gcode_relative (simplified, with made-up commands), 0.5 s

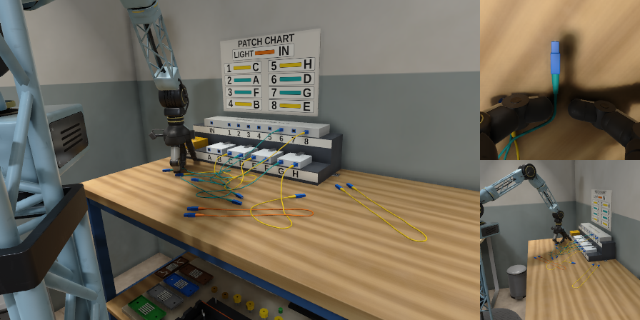R 738 -262 4, 1 0 -100, 97 -26 1, 15, tips 0 -20 158, 30 125 157, 0 19 160, -30 123 158. Base. Camera -366 -271 347, 94 -19 -28, -21 -98 -4

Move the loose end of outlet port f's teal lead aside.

G91 G1 X-16.5 Y3.3 Z35.3 A0.1 B0.1 C12.3 S16.4
M100 (ring) 0.0 0.8 -1.2
